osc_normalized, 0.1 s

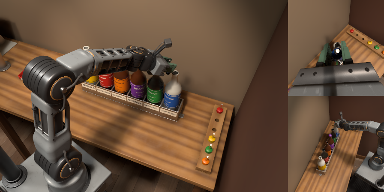R 583 -67 1147, 78 -35 -51, -41 -91 0, 27. Camera -84 -461 1844, 52 40 -76, 62 -78 1

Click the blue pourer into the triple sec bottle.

[0.042, -0.016, 0.000, 0.011, 0.008, 0.001, 0.66]
